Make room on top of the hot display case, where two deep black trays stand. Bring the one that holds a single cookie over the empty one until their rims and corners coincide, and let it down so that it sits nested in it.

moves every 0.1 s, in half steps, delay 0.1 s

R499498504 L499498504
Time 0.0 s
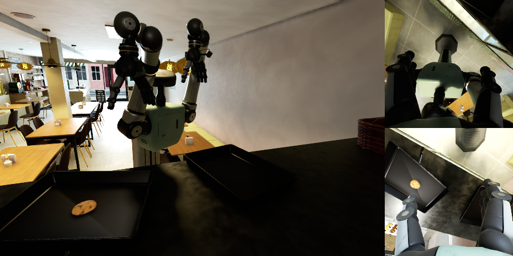C516 R449526404501600501562499579126t500425645i523574647m500574647r477574647e447489480 L501506485500600500439500421126t500576645i523426647m500426647r477426647e506487564

R499492504 L499494504
R499478504e502484499 L499480504e501482496
R499464504e500464498 L499464504e500464498
R499454504e500456498 L499454506e502456499
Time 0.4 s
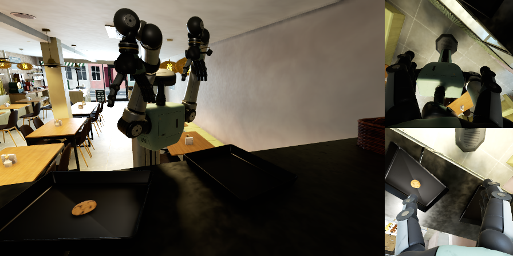C516 R450521404501600501562499579126t500425645i523574647m500574647r477574647e447486480 L502502485500600500439500421126t500576645i523426647m500426647r477426647e506483564

R499454506e503460497 L499454506e503460497
R499458506e503460497 L499460504e500460498
R499474504e499468496 L499476504e500468500
L499492504
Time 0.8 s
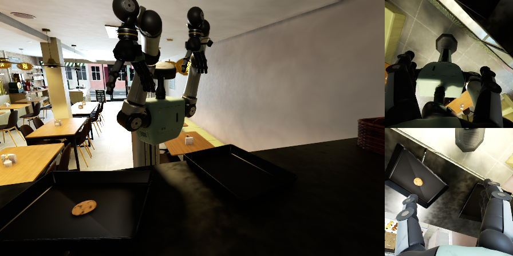C516 R449513404501600501562499579126t500425645i523574647m500574647r477574647e447477480 L501494485500600500439500421126t500576645i523426647m500426647r477426647e506475564

hold
hold
hold
hold
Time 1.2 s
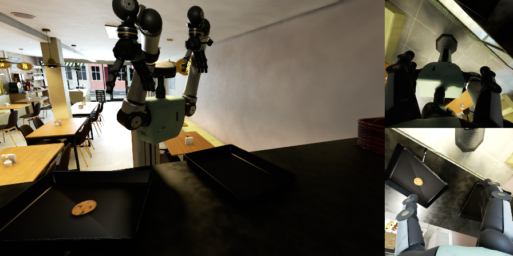C516 R449513404501600501562499579126t500425645i523574647m500574647r477574647e447477480 L501494485500600500439500421126t500576645i523426647m500426647r477426647e506474564

R491500502503496505500t500503500i500497500m500497500r500497500
R482502498506492510500t500506500i500494500m500494500r500494500
R471506493511486513500t500509500i500491500m500491500r500491500
R460510488514482518500t500511500i500490500m500490500r500490500
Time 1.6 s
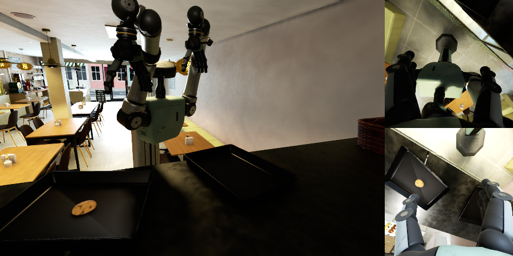C516 R446514403494600506557498582120t500430645i523568647m500568647r477568647e450478479 L501494485500600500439500421126t500576645i523426647m500426647r477426647e506474564

R446516483514480520500t500510500i500489500m500489500r500489500
R437522479514478520500t500508500i500489500m500489500r500489500
R429532477512476519500t500506499i500489499m500489499r500489499
R428542475506474518500t500506499i500489499m500489499r500489499
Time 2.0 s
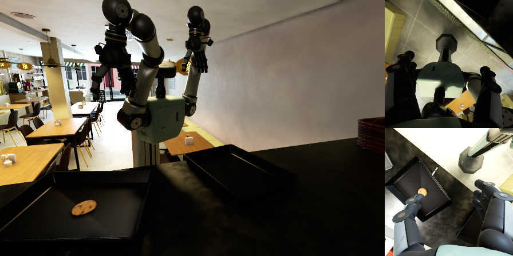C516 R434519398480597514545496589099t500439646i523556647m500556647r477556647e453480475 L502494485500600500439500421126t500576645i523426647m500426647r477426647e506474564

R436554475501472515500t500506500i500489500m500489500r500489500
R450562476495470511500t500507499i500489500m500489500r500489500
R473550483492476506500t500509499i500489500m500489500r500489500
R490534491491484502500t500510500i500490500m500490500r500490500
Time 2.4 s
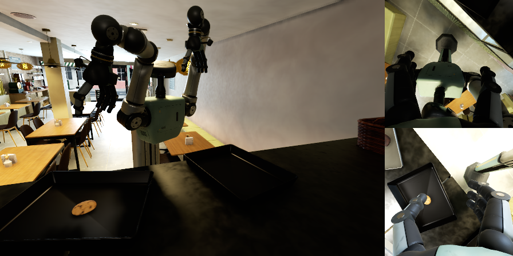C516 R421531392468594509525500597080t500446645i523543647m500543647r477543647e446478473 L501494485500600500439500421126t500576645i523426647m500426647r477426647e506474564

R497528495491488502500t500510500i500495500m500495500r500495500
R497526493491488502500t500510500i500496500m500496500r500496500e487492522
R498532491491486502500t500510500e512498536
R501548494486482499500t500502500i500497500m500497500r500497500e519502541
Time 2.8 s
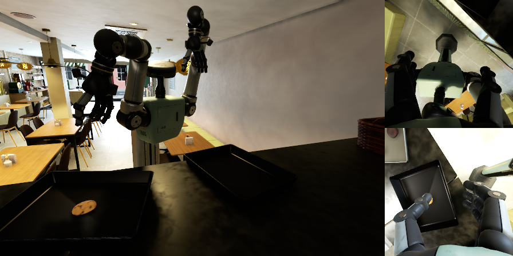C516 R420539389465594499513506599061t500458645i523536646m500536646r477536646e440475478 L501494485500600500439500421126t500576645i523426647m500426647r477426647e506474564

R506568493481476493500t500512498i500492499m500492499r500492499e516502539
R510574494478476489500t500502500i500499500m500499500r500499500e513502532
R514574495475478484500t500504500i500499500m500499500r500499500e512502526
R515570497475480482500t500500501i500504501m500504501r500504501e509504523
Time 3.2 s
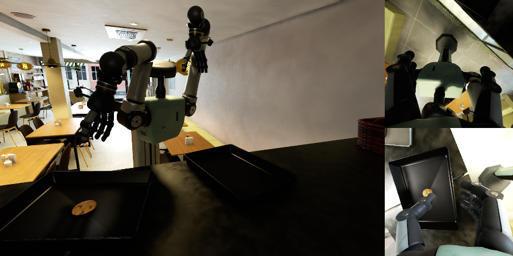C516 R422556386474594479497521598052t500463644i523532646m500532646r477532646e443475485 L501494485500600500439500421126t500576645i523426647m500426647r477426647e506474564

R516564500476484480500e505502514
R516558502478486478500i500502500m500502500r500502500e503500507
R512546503482488481500e498500501
R509534504487492485500e497500497
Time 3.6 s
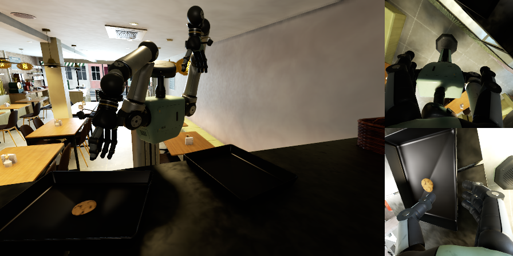C516 R426569385491592462491537592054t500463645i523535647m500535647r477535647e444476487 L501494485500600500439500421126t500576645i523426647m500426647r477426647e506474564

R505520505491496488500e497498497
R503510505
hold
hold
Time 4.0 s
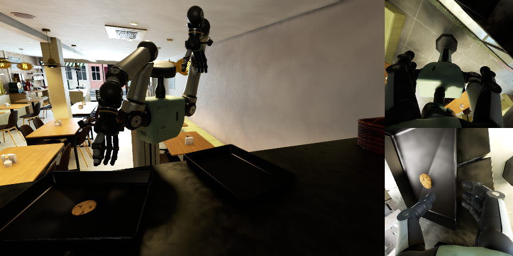C516 R427572385496591458492542591054t500463645i523535646m500535646r477535646e444475487 L501494485500600500439500421126t500576645i523426647m500426647r477426647e506474564

hold
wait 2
R496496507
hold
hold
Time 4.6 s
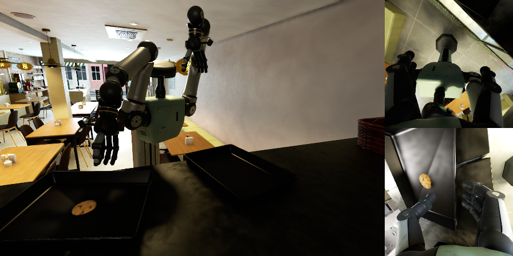C516 R427572386496591458492541591054t500463645i523535646m500535646r477535646e443475488 L501494485500600500439500421126t500576645i523426647m500426647r477426647e506474564

hold
hold
R501500506498500500500t500503500i500497500m500497500r500497500e512504503
R501502506494500501500t500505500i500495500m500495500r500495500e521508505
R499506504494500501500t500505500e525508500
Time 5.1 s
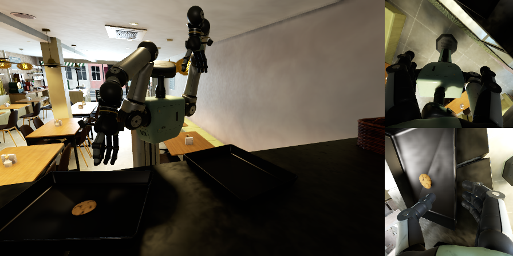C516 R427572386496591458492542590053t500464645i523535646m500535646r477535646e444476488 L501494485500600500439500421126t500576645i523426647m500426647r477426647e506474564

R501510502494500501500t500505500i500495500m500495500r500495500e522508493
R500514500492500500500t500506500i500495500m500495500r500495500e518506492
R500516498492500498500i500495500m500495500r500495500e512504493
R500516498492500498500t500506500i500495500m500495500r500495500e508504492
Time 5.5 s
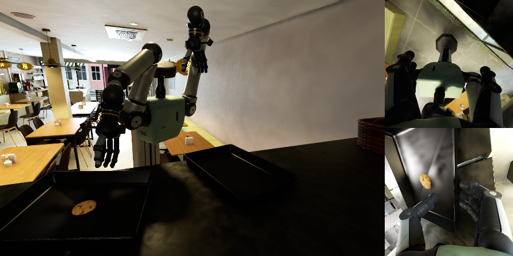C516 R427575386496588452492547588041t500470645i523528647m500528647r477528647e449478487 L502494485500600500439500421126t500576645i523426647m500426647r477426647e506474564

R500516500492500500500t500506500i500495500m500495500r500495500
R500514500492500500500t500506500i500495500m500495500r500495500
R502514500492500500500t500506500i500495500m500495500r500495500
R502514500492500500500t500506500i500495500m500495500r500495500
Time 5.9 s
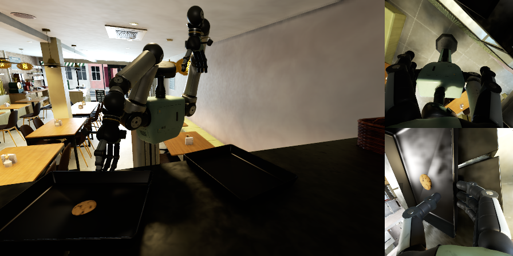C516 R428579385496585447492552585029t500476645i523522646m500522646r477522646e451478485 L501494485500600500439500421126t500576645i523426647m500426647r477426647e506474564

R500512500494500501500t500506500i500495500m500495500r500495500
R500510500496500499500t500506500i500495500m500495500r500495500
R500510502494500499500t500506500i500495500m500495500r500495500
R500508502t500506500i500495500m500495500r500495500
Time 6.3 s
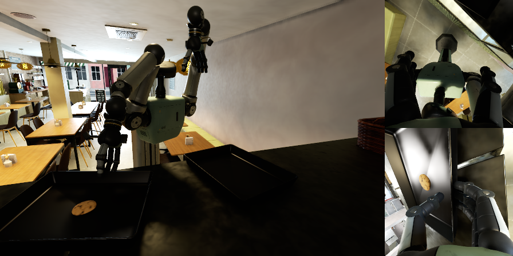C516 R428582384496583444492556583017t500482645i523517647m500517647r477517647e453479484 L501494485500600500439500421126t500576645i523426647m500426647r477426647e506474564

R499508504496500501500t500506500i500495500m500495500r500495500
R499506504t500506500i500495500m500495500r500495500
R499504506t500506500i500495500m500495500r500495500
R501502506t500506500i500495500m500495500r500495500
